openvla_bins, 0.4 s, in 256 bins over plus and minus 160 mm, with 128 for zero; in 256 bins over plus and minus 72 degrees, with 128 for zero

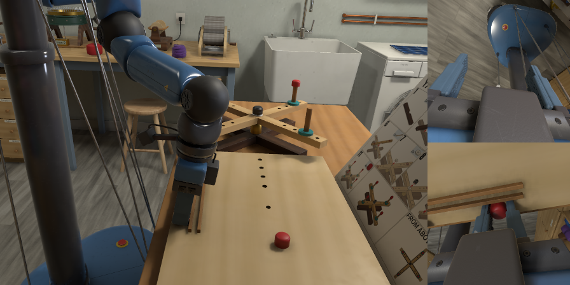R -58 129 661, -20 89 42, -4 42 -91, 25. L -293 -285 1218, -3 91 42, 39 40 -83, 94. Base. Camera 438, 3 -91 -42

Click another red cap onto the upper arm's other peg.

141 93 128 128 134 131 1 128 128 128 128 128 128 255 128 128 128
